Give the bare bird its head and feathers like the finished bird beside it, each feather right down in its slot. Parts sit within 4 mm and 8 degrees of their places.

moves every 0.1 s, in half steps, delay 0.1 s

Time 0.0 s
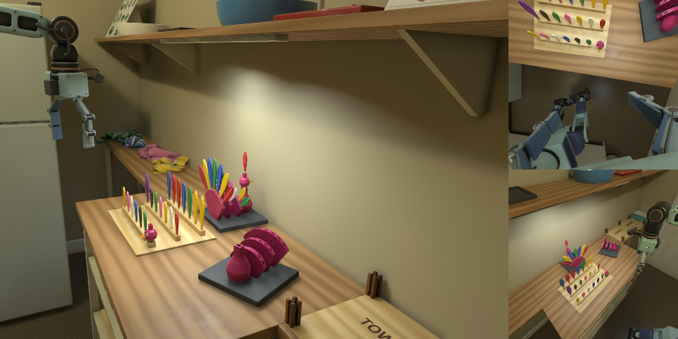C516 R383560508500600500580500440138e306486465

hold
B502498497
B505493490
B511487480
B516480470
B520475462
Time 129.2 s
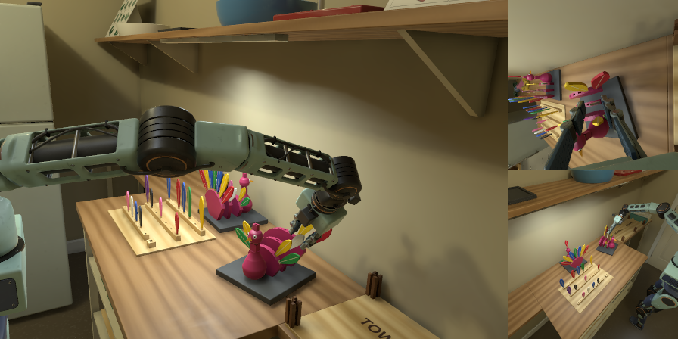C516 R534610483484575564558560444036e466535407

R503462488500500500503
R480442490
R457434510498500499500
R441444547496502495500
R434466576494504494500
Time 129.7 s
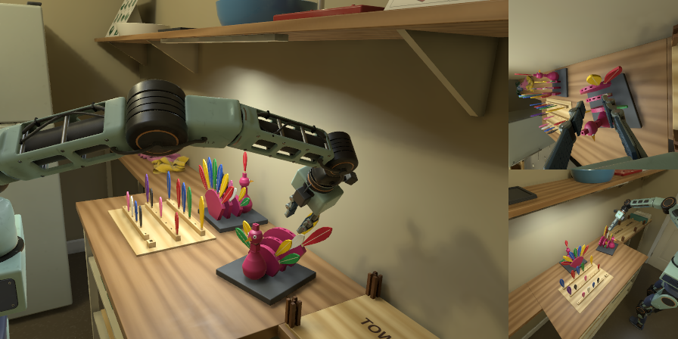C516 R529597483485576563558559444039e463525403

R429480587494504494500
R427490586493504493500
R428498584493504493500
R425502585492506490500
R425504585492506490500
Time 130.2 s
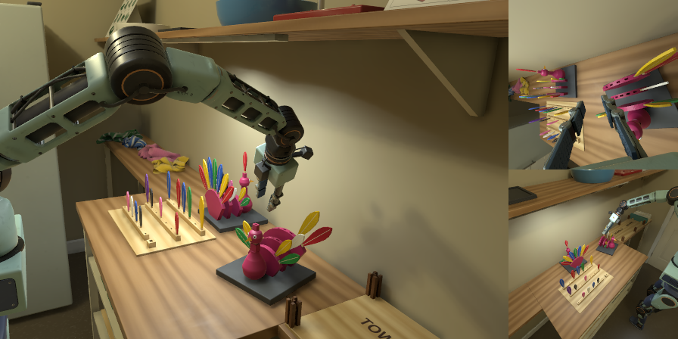C516 R510593507493581559559551437039e455506410

R425506585492506490500
R426510583490506489500
R425512582490506489500
R425512582490506489500
R429512580492506490500
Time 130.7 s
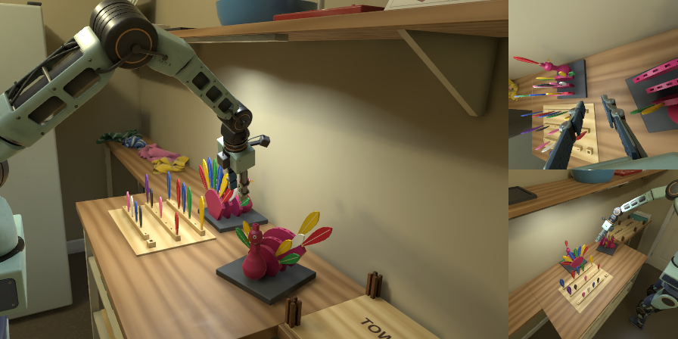C516 R490596530505585552560539430039e444494428

R428512582492506490500e448484583
R434512572494504491500e452492574
R448508557496502495500
R471504534499502497500
R488502514
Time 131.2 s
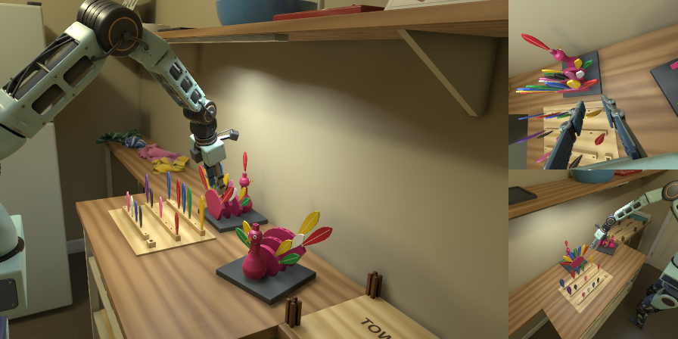C516 R474598549513587547560531426039e432490449

R496500502500500500500
R501500498
hold
hold
hold
B500504500
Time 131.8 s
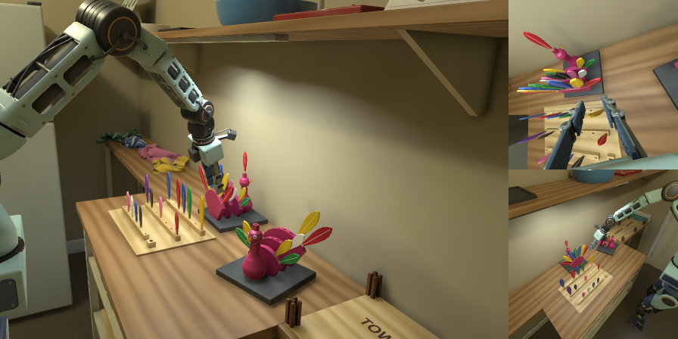C516 R473598550513587547559531426039e430490451

B500511500
B500519500
B500526500
B500530499
B499531499
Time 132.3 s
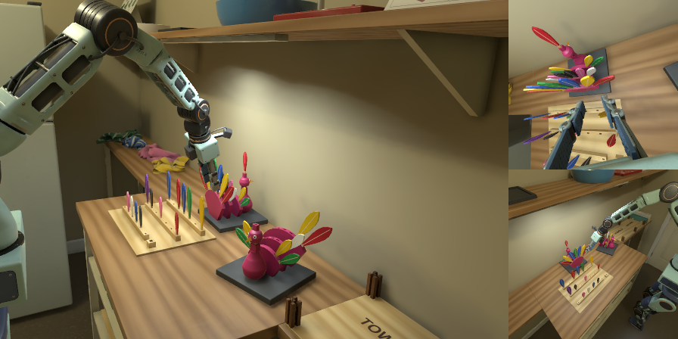C516 R469598558513587547559531426039e427490457

B499530500
B500527500
B500523500
B500515500
B500507500
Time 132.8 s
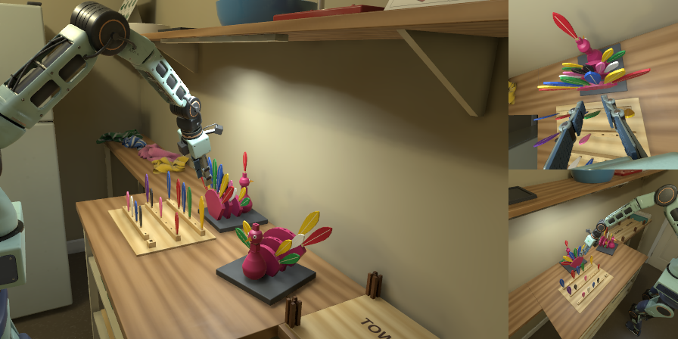C516 R461599571513587547559531426039e419490471

hold
hold
hold
hold
hold
R486498517
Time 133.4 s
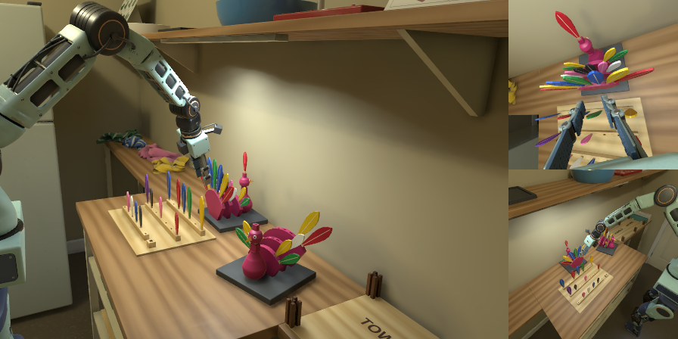C516 R461598571513587547559531426039e418490472

R469494537
R447492559496502495500
R436490573492506490500
R428492582489508488500
R429494583487510484500
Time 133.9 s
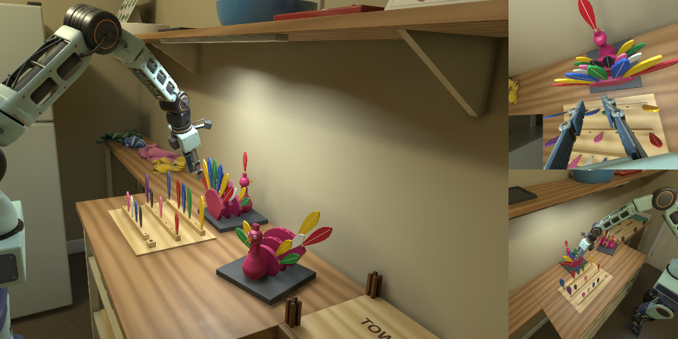C516 R451597583516588544559527424039e409490483

R430494581486510481500
R428496582486510481500
R430502581488510482500
R432510582489510483500
R441516569492508487500
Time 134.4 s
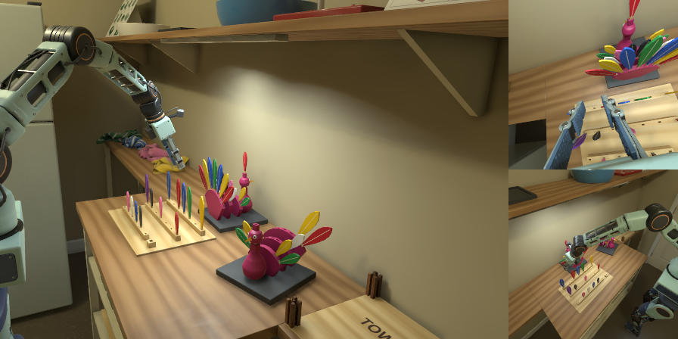C516 R430596608535589529554507416039e383506510

R453518553494504491500
R473514535
R486514522501500498500
R492510512
R496508507
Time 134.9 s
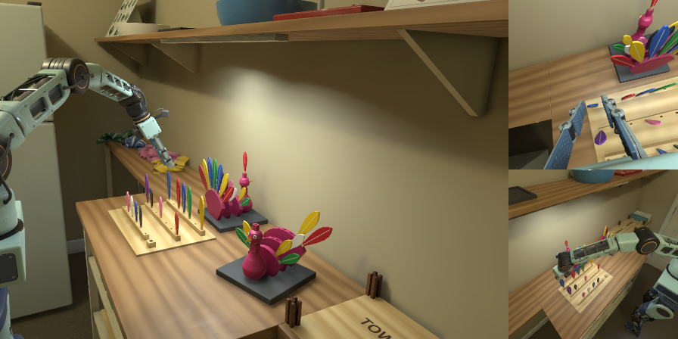C516 R421600619540588524551500414039e378518517

hold
hold
R500500500
hold
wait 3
R498522503
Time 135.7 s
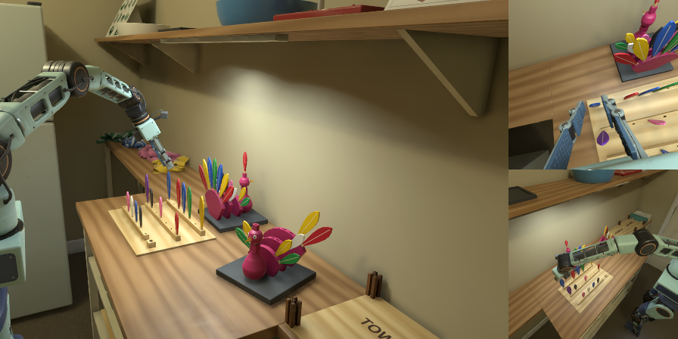C516 R420601620540588524551500414039e377520518

R497544505
R498560503
R499556502
R498544499
R498526499
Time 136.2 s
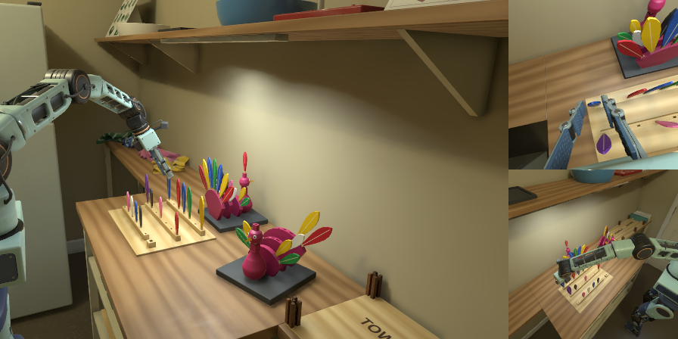C516 R420612620540588524551500414039e377525520

R500512500
hold
hold
R498498499500500500461
hold
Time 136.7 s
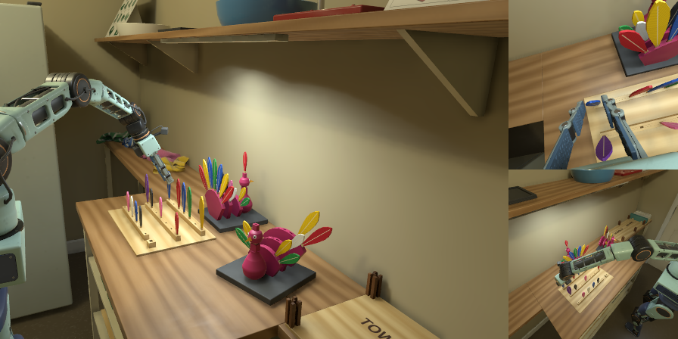C516 R420616620540588524551500414039e377527520

R500500500
hold
hold
hold
hold
hold
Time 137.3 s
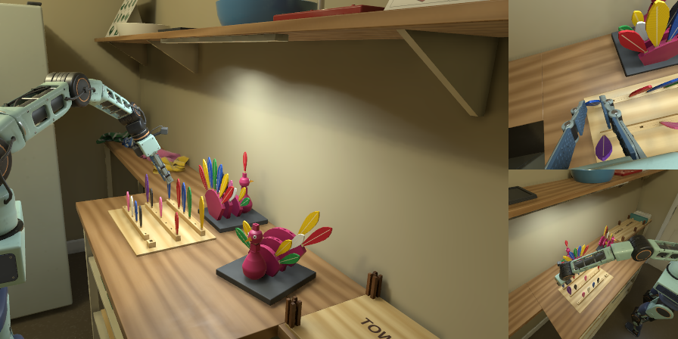C516 R420615620540588524551500414031e377527520

R500498500
R500490500
R500482500
R500470500
R504460498
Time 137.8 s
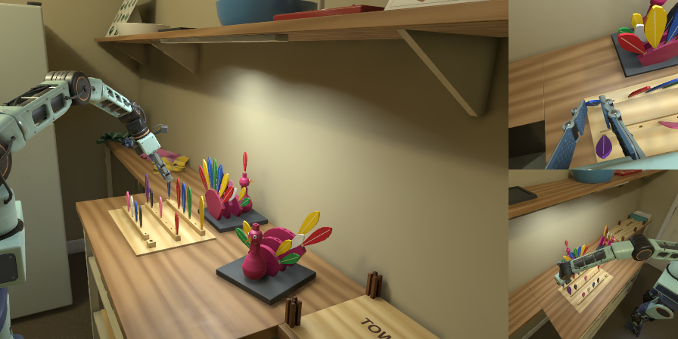C516 R420613620540588525551500414030e377526520

R525452480
R551454459
R570462443501498503500
R578472436501496503500
R578478429502496501500e547430447
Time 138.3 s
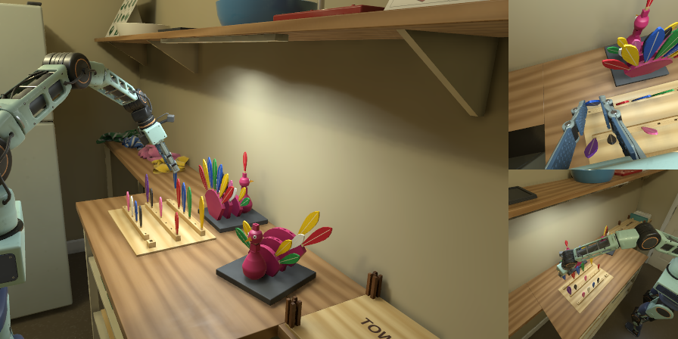C516 R429602613540588525552501415030e381512514

R571478424503496502500
R567478420503496502500
R564476417502496504500
R562478416502496504500
R561478413502494504500
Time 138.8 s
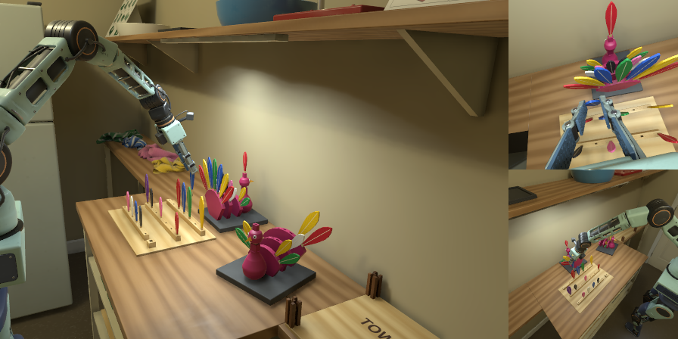C516 R450595589537588530556505417030e394492495

R557478413503494502500
R557478413503496502500
R558480411502494504500
R561480413502494504500
R564482417505494503500
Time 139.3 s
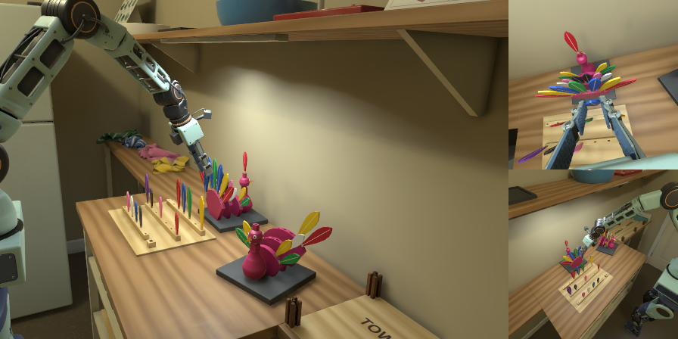C516 R466590565533588535560509421030e404482475

R562484419504494505500
R569486416504494505500
R571488417505494503500
R571490420505494503500
R573490421503494502500
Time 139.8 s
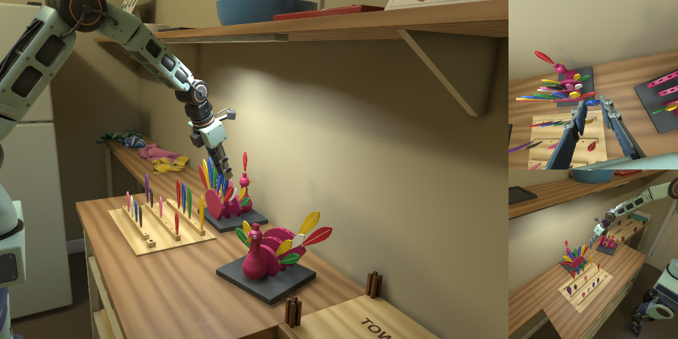C516 R482586544528587540563514424030e413480459

R575492425503494502500
R578494424505494503500
R581494427505496503500e550532435
R583496428503496502500
R582498429503496502500
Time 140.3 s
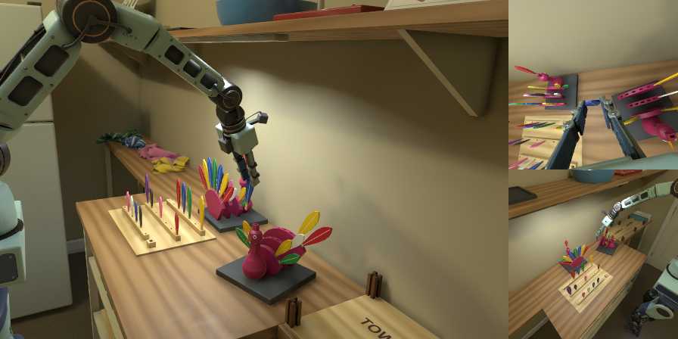C516 R502584523523586545567519428030e425485441

R579500430503496502500
R579500430504496501500
R577502433504496501500
R566506443
R551508455502498501500
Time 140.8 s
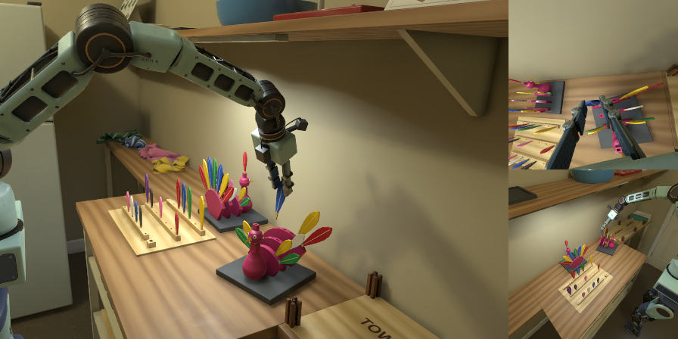C516 R525584502519585549570523432030e438500428

R534506470
R522506481
R513506492
R505506496
hold
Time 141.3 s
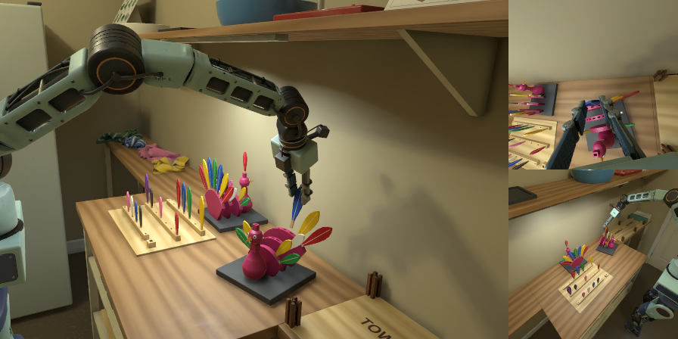C516 R532586495519585550570524433030e441504426

hold
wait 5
R501502498
R501506498500502500500
R501508498
R497508501
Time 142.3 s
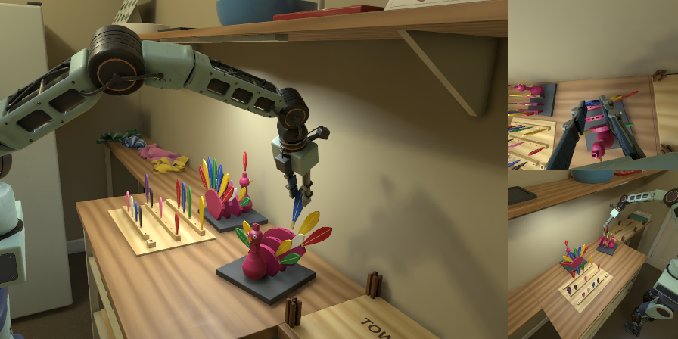C516 R533587495519585549570524432030e442505426

R497510501
R499510502
R499510502
R498510503
R499510502
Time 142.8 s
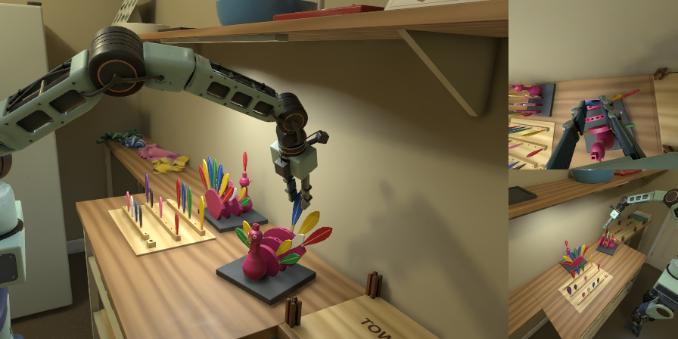C516 R532589495519585549569524432030e442505426

R499510502
R499510502
R499510502
R497510501
R497512501
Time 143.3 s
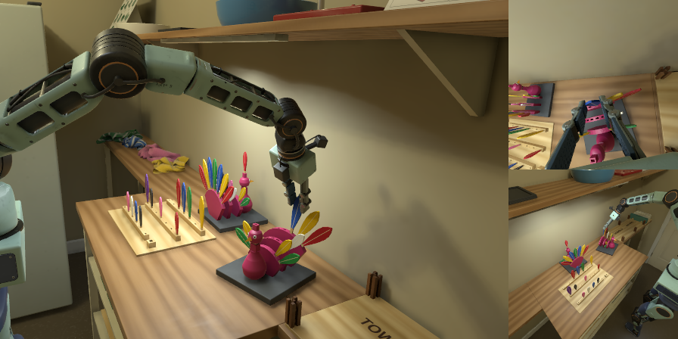C516 R532592496519585549569524432030e442506426

R499510502
R499510502
R499508502
hold
hold
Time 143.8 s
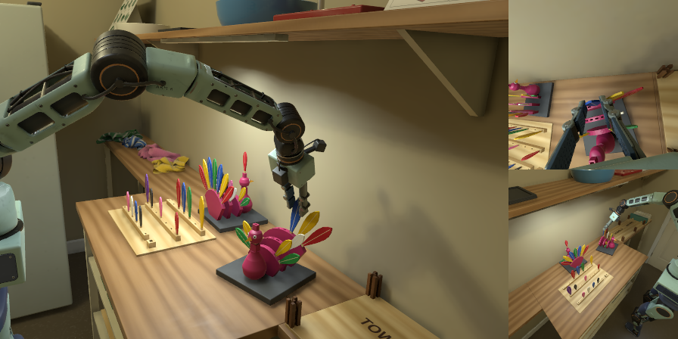C516 R531594496519585549569524432030e443506426

R499504502499500502510
R499504502499500502506
hold
hold
R501498498
